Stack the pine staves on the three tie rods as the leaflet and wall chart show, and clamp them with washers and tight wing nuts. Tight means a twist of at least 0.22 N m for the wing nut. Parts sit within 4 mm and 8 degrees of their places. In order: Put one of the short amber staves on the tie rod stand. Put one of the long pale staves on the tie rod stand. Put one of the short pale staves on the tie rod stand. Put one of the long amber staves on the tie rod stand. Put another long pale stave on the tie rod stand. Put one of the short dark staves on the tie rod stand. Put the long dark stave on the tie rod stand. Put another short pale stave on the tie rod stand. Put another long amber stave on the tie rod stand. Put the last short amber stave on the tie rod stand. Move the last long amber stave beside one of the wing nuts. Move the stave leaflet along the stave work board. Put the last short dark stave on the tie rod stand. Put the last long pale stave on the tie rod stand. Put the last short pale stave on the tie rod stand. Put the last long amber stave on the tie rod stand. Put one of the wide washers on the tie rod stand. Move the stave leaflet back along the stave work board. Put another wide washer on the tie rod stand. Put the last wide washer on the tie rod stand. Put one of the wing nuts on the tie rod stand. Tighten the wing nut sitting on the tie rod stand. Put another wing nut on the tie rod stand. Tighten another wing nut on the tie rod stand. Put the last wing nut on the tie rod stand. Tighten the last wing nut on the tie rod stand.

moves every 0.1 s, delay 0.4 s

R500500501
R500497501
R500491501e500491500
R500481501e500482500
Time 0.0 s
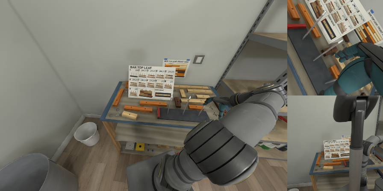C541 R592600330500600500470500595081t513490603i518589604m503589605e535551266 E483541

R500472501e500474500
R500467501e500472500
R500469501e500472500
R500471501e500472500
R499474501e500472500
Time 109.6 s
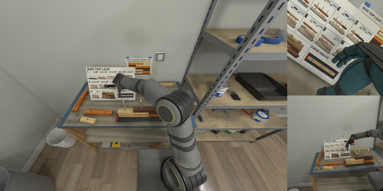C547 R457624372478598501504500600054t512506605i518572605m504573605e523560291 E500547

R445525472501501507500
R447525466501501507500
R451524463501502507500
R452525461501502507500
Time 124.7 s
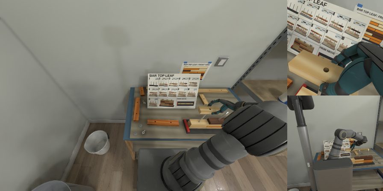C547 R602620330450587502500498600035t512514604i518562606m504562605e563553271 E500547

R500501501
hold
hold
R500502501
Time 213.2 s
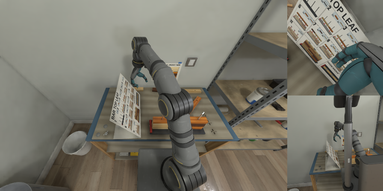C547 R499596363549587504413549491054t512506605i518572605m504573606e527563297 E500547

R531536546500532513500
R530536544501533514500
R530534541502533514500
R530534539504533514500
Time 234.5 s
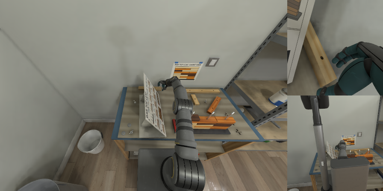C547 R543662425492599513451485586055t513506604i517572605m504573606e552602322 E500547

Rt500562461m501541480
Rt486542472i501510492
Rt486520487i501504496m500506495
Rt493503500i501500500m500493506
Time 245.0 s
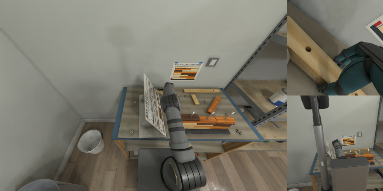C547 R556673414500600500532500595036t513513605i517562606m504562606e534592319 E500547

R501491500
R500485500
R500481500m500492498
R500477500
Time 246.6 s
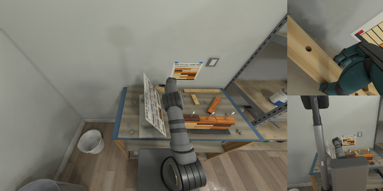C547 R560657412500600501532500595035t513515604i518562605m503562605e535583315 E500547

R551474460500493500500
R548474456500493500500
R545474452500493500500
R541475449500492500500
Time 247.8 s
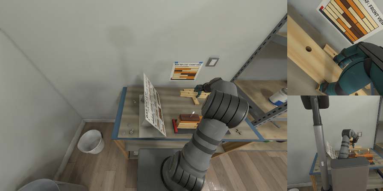C547 R604630369501600501511499599035t513515604i518562605m503562605e558557285 E500547

R530476444499496501500
R527479450
R522483459
R514489474
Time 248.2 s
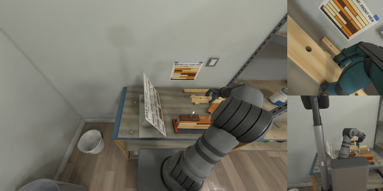C547 R613623353501600501504499600035t513515604i518562605m503562605e558554278 E500547

hold
hold
hold
hold
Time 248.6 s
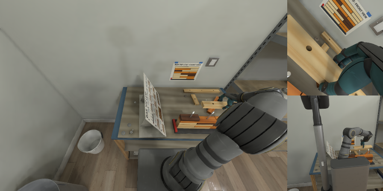C547 R622617337500600501501499600035t514515605i518562605m503562605e558552272 E500547

hold
hold
R500500501
hold
Rt501522494i498485496m501492498
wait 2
R499501495500499499500
R499503489500498499500
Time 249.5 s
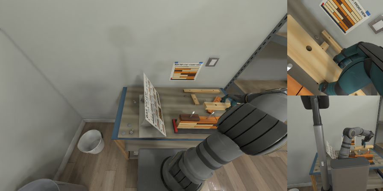C547 R623616335500600500501500600035t514515605i518562605m503562605e559552271 E500547

R499506486
R499507487500498500500
R499506492
Rt500522495m500493498
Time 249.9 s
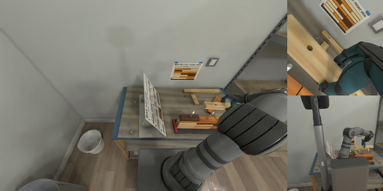C547 R622616334500600500501500600035t514515604i516562605m504562605e558552271 E500547

hold
hold
R500500501500499499500
R500501501
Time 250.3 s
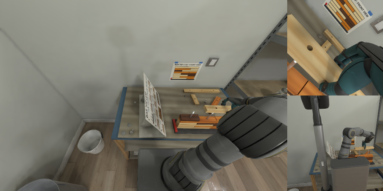C547 R622618330501600501499499600035t514515604i516562605m504562605e558551270 E500547

R500502501
R500503501500499500500
R500504500
R500505500
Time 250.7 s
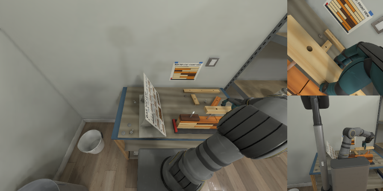C547 R622619330501600500499500600035t513515604i516562605m504562605e558551270 E500547

R500506500
R500506501
hold
hold
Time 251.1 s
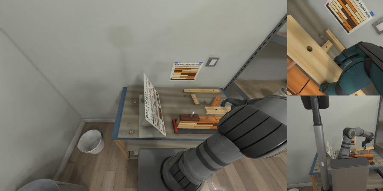C547 R622620330502600501497499600035t513515604i516562605m504562605e558552270 E500547

hold
hold
R500503501500501501500
R500506501
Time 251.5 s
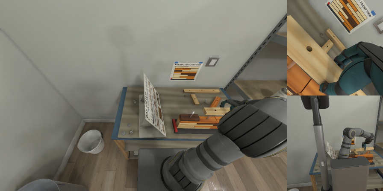C547 R622622330501600501497499600035t513515604i516562605m504562605e559552270 E500547

R500509501
R500510500499500501500
R499509500
R500509500
hold
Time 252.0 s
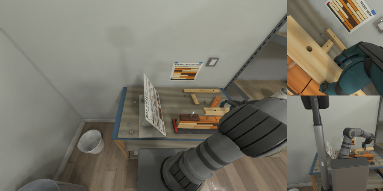C547 R622623330501600501498499600035t513515604i516562605m504562605e559552271 E500547

R500503501
hold
hold
hold
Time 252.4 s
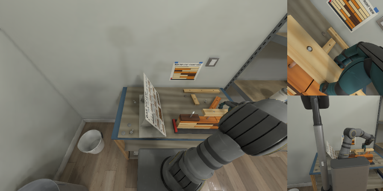C547 R622626330500600500498500600035t513515604i516562605m504562605e560552271 E500547

R500508500
R500516500
R500518500
R500515501
R501512501
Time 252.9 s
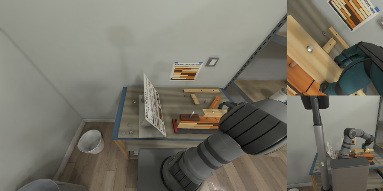C547 R622627330500600500498500600035t513515604i516562605m504562605e560552271 E500547

R502513501t500522495i501486497
R502515500
R501515500
R501515500
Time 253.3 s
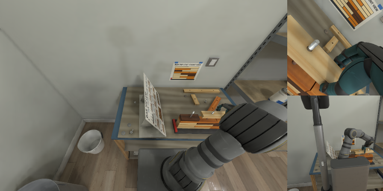C547 R622632330500600500498500600035t513515604i516562605m504562605e561553272 E500547

R500515501
R501513501
R501510501
hold
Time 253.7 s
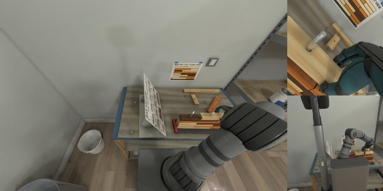C547 R623637330500600500498500600035t513515604i518562605m504562605e564554274 E500547

hold
hold
hold
Rt500512498i500493499m500496499
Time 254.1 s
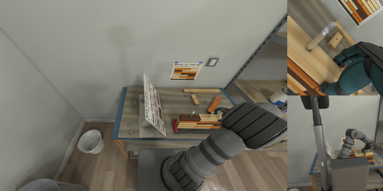C547 R623641330500600500498500600035t513514604i518561605m504562605e565555275 E500547

Rt501500500i500499500m500499500
Rt500499500i500501500m500501500
Rt500499500i500502500m500502500
R500500500t499499500i500502500m500503500
Rt499498500i500503500m500503500
Rt499492500i500508500m500508500
Rt500493500i500508500
Rt500496500m500506500
hold
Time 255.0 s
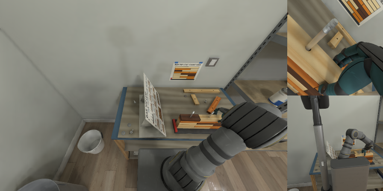C547 R623642330500600500498500600040t513512605i518564605m504565605e565555275 E500547

R500492501500501500500
R500480501
R500463501500504501500
R500448500500510502500
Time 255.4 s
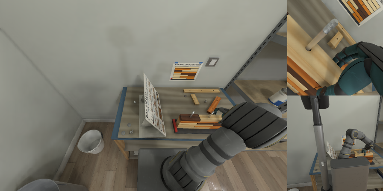C547 R623642330500600500498500600054t513506605i518572605m504572605e565555275 E500547

R500437501501516503500
R498432501501522504500
R494432504501525505500
R487435509501527506500
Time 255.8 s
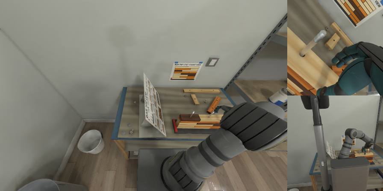C547 R623632330499600500502500600054t513506605i518572605m504573605e561553272 E500547

R477451516502529506500
R464476523503531506500
R458505530503532506500
R458527534504533505500
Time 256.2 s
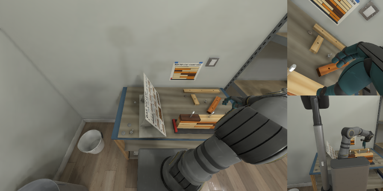C547 R622612330495600502525500597054t513506605i518572605m504573605e554550268 E500547

R467539539504534505500
R478544544505534505500
R489543550506533504500
R500541554507533504500
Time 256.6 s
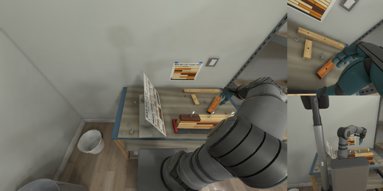C547 R610605338490599507557500582054t513506605i518572605m504573605e546548261 E500547

R510537556507532503500
R518535557507531502500
R525534556506529501500
R527534554505527500500
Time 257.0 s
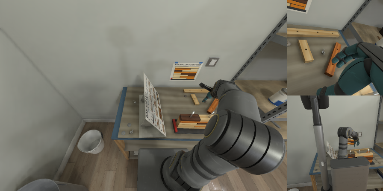C547 R603619353489598516584500555054t513506605i518572605m504573605e546549265 E500547

R528536551505524500500
R527540548504520499500
R525547543503514499500
R521553536502508499500
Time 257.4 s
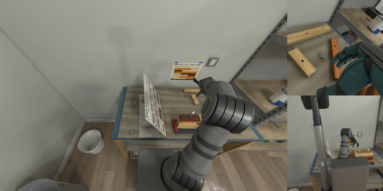C547 R608631372493596526597501523054t513506605i518572605m504573605e554555283 E500547

R516555526
R510551515
R506539507
hold
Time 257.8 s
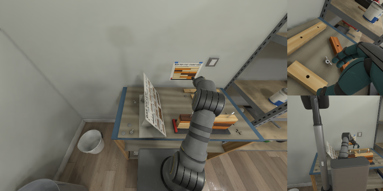C547 R617644388499595530600500503054t513506605i518572605m504573605e559569302 E500547

R502509500
hold
hold
hold
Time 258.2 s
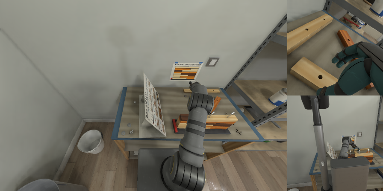C547 R620661393500595531600500501054t513506605i518572605m504573605e562583312 E500547

hold
hold
hold
R501499499
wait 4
R502507500500501500500
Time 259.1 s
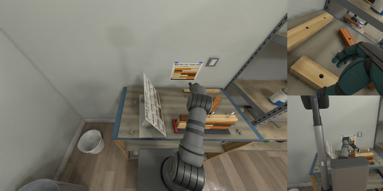C547 R620661393500595531600500501054t513506605i518572605m504573605e562584313 E500547

R504515501
R505522501
R503524501
R502522500
R500519500
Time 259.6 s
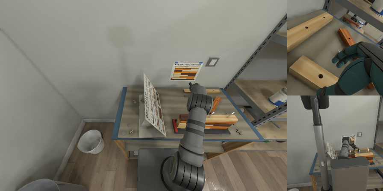C547 R620662393500595531600500500054t513506605i518572605m504573605e562584313 E500547

R501512499
hold
R500501500
hold
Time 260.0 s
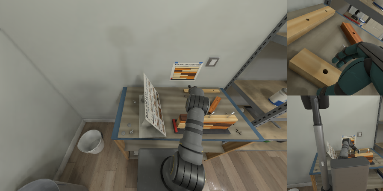C547 R621670393500595531600500500054t513506605i518572605m504573605e562589315 E500547

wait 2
Rt500502500i500497500m500497500
Rt500508500i500492500m500492500
Rt500511500i500488500m500488500
Rt500511500i500488500m500488500
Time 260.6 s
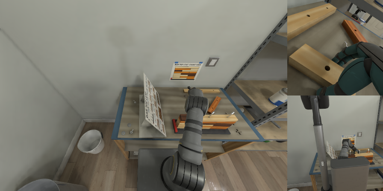C547 R621672393500595531600500500054t513506605i518572605m504573605e562591316 E500547

Rt500510500i500488500m500488500
Rt500504499i500498499m500500499
Rt501513497i499495498m500499498
Rt502522495i499490497m500497498
Rt502522495i499487497m500494498
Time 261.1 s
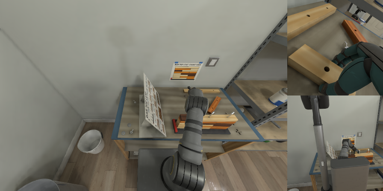C547 R621672393500595531600500500037t513513605i518562606m504562606e562590316 E500547

R500496500t502522495i500484497m500491498
R500492500
R500486500
R501481500i499485496
